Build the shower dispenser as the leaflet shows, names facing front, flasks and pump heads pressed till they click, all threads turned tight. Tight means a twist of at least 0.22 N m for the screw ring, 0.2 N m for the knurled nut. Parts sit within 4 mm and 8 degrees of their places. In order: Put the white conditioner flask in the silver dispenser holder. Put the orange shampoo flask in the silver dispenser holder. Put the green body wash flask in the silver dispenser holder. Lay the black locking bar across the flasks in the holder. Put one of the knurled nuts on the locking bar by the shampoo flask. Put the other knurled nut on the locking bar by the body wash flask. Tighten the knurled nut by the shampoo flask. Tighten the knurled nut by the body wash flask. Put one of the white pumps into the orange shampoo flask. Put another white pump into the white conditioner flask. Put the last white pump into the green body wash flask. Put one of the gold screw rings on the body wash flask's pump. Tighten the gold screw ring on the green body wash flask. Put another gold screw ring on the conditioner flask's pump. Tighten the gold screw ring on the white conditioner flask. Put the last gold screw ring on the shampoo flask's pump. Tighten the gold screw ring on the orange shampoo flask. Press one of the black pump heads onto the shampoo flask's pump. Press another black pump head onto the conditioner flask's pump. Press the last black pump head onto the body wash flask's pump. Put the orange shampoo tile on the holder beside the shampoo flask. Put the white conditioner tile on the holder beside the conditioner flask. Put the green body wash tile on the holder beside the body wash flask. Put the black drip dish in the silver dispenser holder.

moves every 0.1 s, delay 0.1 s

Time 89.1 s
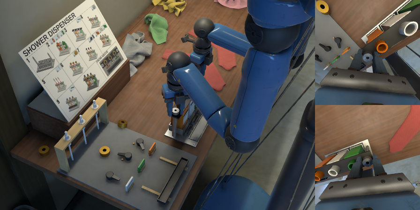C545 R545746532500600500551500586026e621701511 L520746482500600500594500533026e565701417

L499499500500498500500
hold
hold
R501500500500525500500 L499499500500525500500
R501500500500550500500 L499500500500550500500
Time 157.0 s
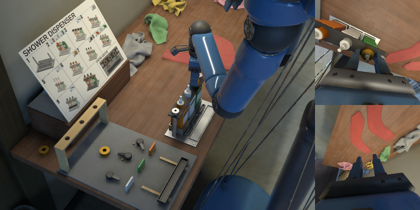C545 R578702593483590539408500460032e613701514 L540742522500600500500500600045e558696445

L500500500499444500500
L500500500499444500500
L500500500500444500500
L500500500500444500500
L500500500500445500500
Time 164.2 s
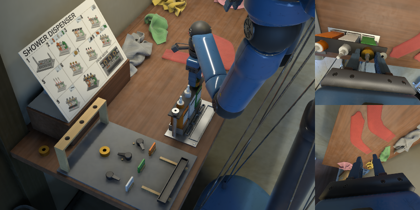C545 R579702593483590539408500460032e613701514 L540743522500600500546500589045e558696445

L500475500500499500500
L499464501504495501500
L497458500507489501511
L488458494511478501500
L478465488513467500500
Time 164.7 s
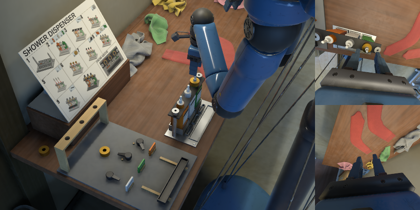C545 R579702593483590539408500460032e613701514 L538723521497599511529491595044e558697444

L469484480508461498500
L464503474502458496500
L462516472497457494500
L462522471495457493500
L462524470494457494500
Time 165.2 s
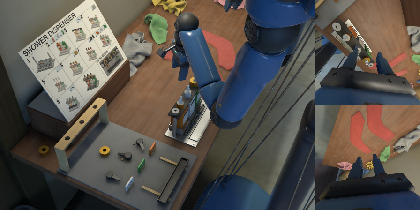C545 R578702593483590539408500460032e613701514 L519725507495599511451489586055e555698436

L462524470493458495500
L462523470494458496500
L462522471496457497500
L462523471498457498500
L461523472499458500500
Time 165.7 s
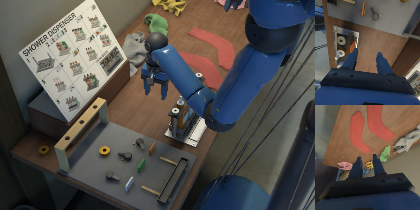C545 R579702593483590539408500460032e613701514 L498738490501600500403500523055e550698433

L461523472500458501500
L462522472500457501500
L462522473500457500500
L461522473500458501500
L461523473499458501500
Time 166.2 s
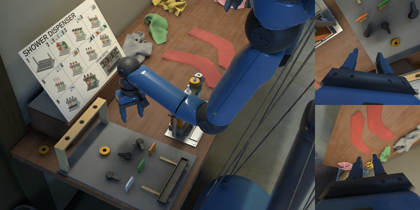C545 R579702593483590539408500460032e613701514 L477751474500600500417501444055e543697431

L463522474499459501500
L467519476500463501500
L471516479500468501500
L475513483500474500500
L481511486500479500500
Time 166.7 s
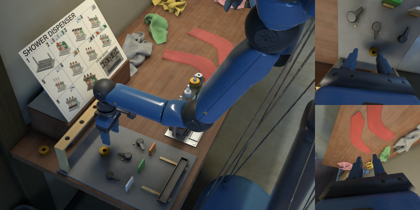C545 R578702593483590539408500460032e613701514 L459762462501600500470500405055e532694431

L487508490500485501500
L491504494500490501500
L496502497
L499500499500499500500
hold
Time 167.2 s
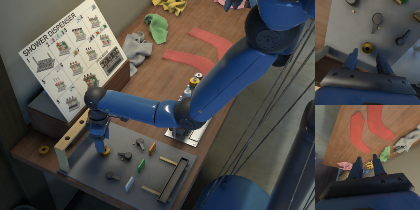C545 R578702593483590539408500460032e613701514 L455764458500600500487500401055e528692430

hold
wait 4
L501509501
L502518501
L501520500
L500519500
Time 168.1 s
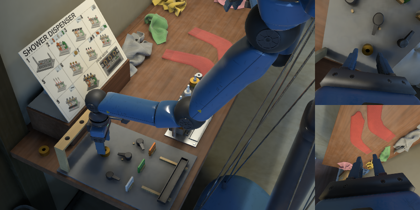C545 R579702593483590539408500460032e613701514 L455769459500600500486500401055e527692431

L500515500
L500510500
L500505500
hold
hold
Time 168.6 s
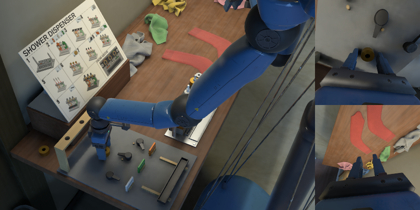C545 R578702593483590539408500460032e613701514 L455776458500600500486500401055e526691431

L500499500500499501460
L500500500499499500460
L500500500500500500460
hold
L501500500500500500460
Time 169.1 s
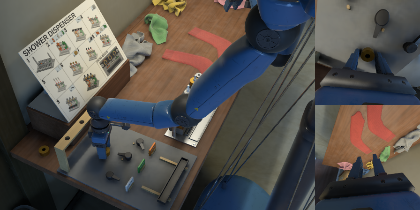C545 R578702593483590539408500460032e613701514 L455776459500600500487500401038e526691431

hold
hold
hold
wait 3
L500486500500499500500
L501471501500497500500
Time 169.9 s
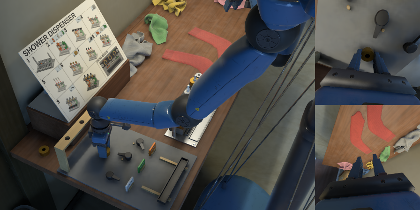C545 R578702593483590539408500460032e613701514 L455773459500600500488500401037e527692431

L507458504500492500500
L515451508500487499500
L525452515500481499500
L533459520500477498500
L540468524500474498500
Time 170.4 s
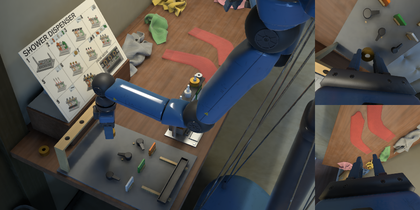C545 R579702593483590539408500460032e613701514 L465749465500600500516500401037e537696430

L545475527501472498500
L548480529501471498500
L548482529501471498500
L548483529501471499500
L548483529501471499500
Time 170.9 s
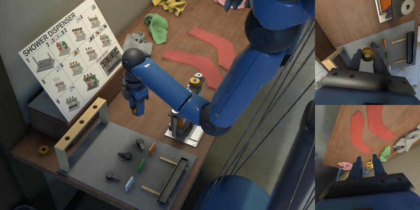C545 R578702593483590539408500460032e613701514 L490737481501600503565501424037e549699430

L548483530502471499500
L548483530504471500500
L548483530505471500500
L547483530506472500500
L544485528505473499500
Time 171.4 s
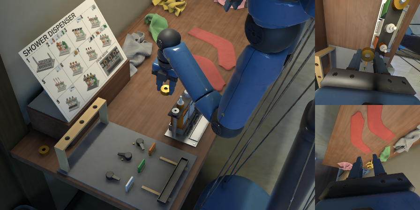C545 R578702593483590539408500460032e613701514 L516728498497600510595506469037e557700429

L540489526504475499500
L533496521502479498500
L526504515499483497500
L516510509497489497500
L507512503496494498500
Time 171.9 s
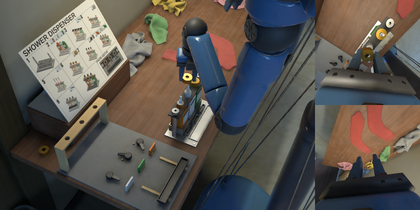C545 R579702593483590539408500460032e613701514 L532727508497600509600503504037e559699433

L502507500
L500502500
hold
hold
hold
L500509498496500499500
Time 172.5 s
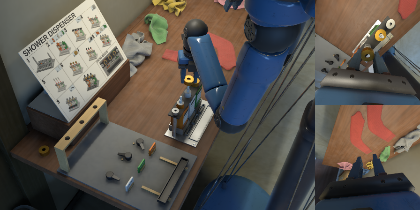C545 R579702593483590539408500460032e613701514 L533729508497600507600502506037e559699433

L500518497493500497500
L500522498495500498500
L500522499
L500518499
L500512499
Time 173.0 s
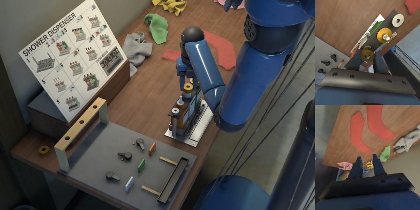C545 R578702593483590539408500460032e613701514 L533740507500600500600500506037e559699433

L501506500
L500502500
hold
hold
L500501501500525500500
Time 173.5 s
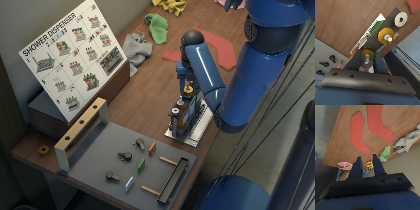C545 R579702593483590539408500460032e613701514 L533742507500600500600500506037e559699433

L500501501500549500500
L500501500500557500500
L500501500500558499500
L500501500500558499500
L500501500500558500500
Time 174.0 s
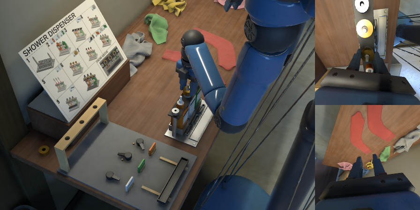C545 R579702593483590539408500460032e613701514 L533742507500600500557500418037e559699433

L500501500500559500500
L500501500500559500500
L500501500500559500500
L500501500500558500500
L500501500500558500500
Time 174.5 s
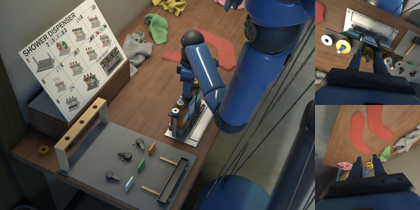C545 R579702593483590539408500460032e613701514 L533742507500600500452500412037e559699433

L500501500500558500500
L500501500500558500500
L500501500500559500500
L500501500500559500500
L500501500500558500500
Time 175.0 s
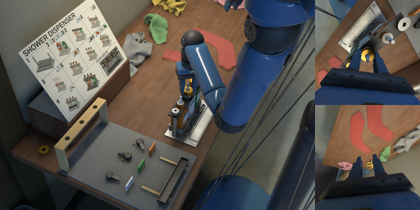C545 R579702593483590539408500460032e613701514 L533742507500600500400500504037e559699433

L500501500500558500500
L500501500500559500500
L500501500500559500500
L500501500500558500500
L500501500500558500500
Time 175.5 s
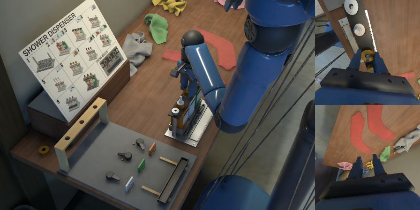C545 R579702593483590539408500460032e613701514 L533742507500600500459500591037e559699433

L500501500500558500500
L500501500500558500500
L500501500500559499500
L500501500500559499500
L500501500500554500510
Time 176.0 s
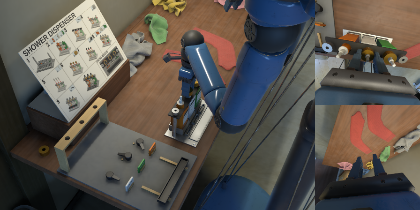C545 R579702593483590539408500460032e613701514 L533742507500600500563500577037e559699433

L500501500500534500507
hold
hold
hold
hold
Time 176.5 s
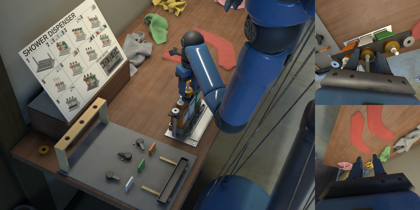C545 R579702593483590539408500460032e613701514 L533743507500600500583500556044e559699433

hold
hold
L500499500500476500500
L500499500500451500500
L500500500500443500500
L500500500500442500500
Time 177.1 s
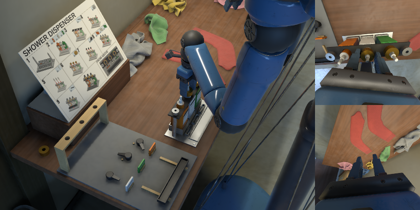C545 R579702593483590539408500460032e613701514 L533743507500600500548500587044e559699433

L500500500500442500500
L500499500500442500500
L500499500500442500500
L500500500500442500500
L500500500499442500500
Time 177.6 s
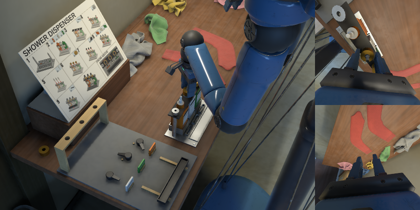C545 R579702593483590539408500460032e613701514 L533742507500600500443500582044e559699433

L500500500499442500500
L500500500500442500500
L501500500500442500500
L501499500500442500500
L500499500500442500500
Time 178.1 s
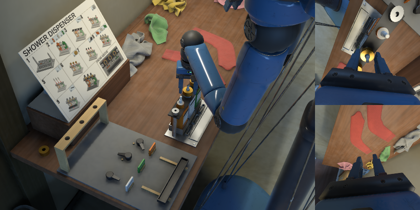C545 R578702593483590539408500460032e613701514 L533743507500600500401500485044e559699433

L500500499500442500500
L500500499500442500500
L500500500500442500500
L500499500500442500500
L500499500500442500500
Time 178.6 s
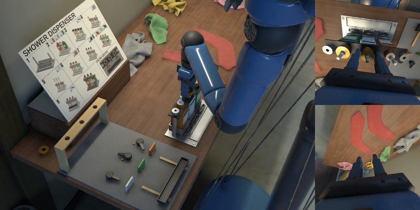C545 R578702593483590539408500460032e613701514 L533743507500600500470500405044e559699433

L500500500500442500500
L500500500500442500500
L500499500500442500500
L500499500500442500500
L500500500500442500500
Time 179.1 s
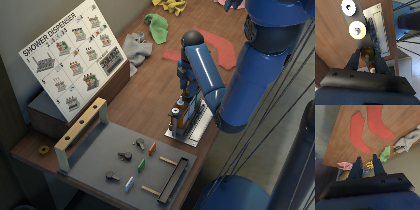C545 R579702593483590539408500460032e613701514 L533742507500600500572500431044e559699433

L500500500500442500500
L500500500500446500460
L500500500500467500460
L500500500500489500460
L500499500500498500462
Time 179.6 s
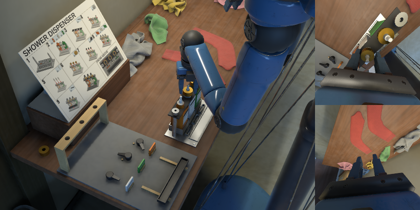C545 R579702593483590539408500460032e613701514 L533742507500600500600500509037e559699433

hold
hold
hold
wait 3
L500499500500525500500
L500499500500550500500
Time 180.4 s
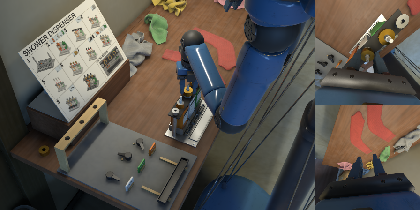C545 R579702593483590539408500460032e613701514 L533742507500600500600500494037e559699433

L500499500500557500500
L500499500500558500500
L499499500500558500500
L499499500500558500500
L499499501500558500500
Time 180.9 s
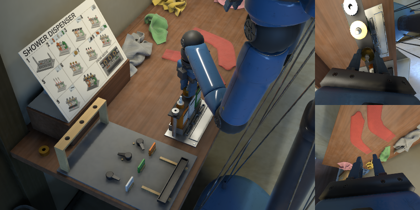C545 R579702593483590539408500460032e613701514 L533742507500600500539500408037e559699433

L499499501500558500500
L500499500500558500500
L500500500501558500500
L500500500500558500500
L500500500500558500500
